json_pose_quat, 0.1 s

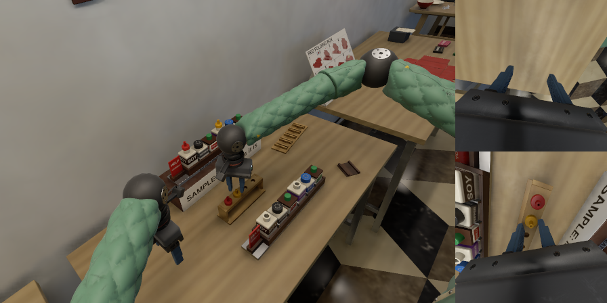R 751 156 104, 0 0 -100, 77 64 0, 29. L 642 455 183, 0 0 -100, -99 -16 0, 70. Camera 216 522 807, 64 -42 -64, -60 -79 -9
{"right": {"position": [0.751, 0.156, 0.104], "rotation": [0.001, -0.427, -0.904, 0.000], "gripper": 0.029}, "left": {"position": [0.642, 0.455, 0.183], "rotation": [0.001, -0.763, 0.646, 0.001], "gripper": 0.070}}

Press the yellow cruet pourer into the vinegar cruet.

{"right": {"position": [0.751, 0.155, 0.091], "gripper": 0.000}, "left": {"position": [0.643, 0.455, 0.183], "rotation": [0.000, -0.763, 0.647, 0.002]}}
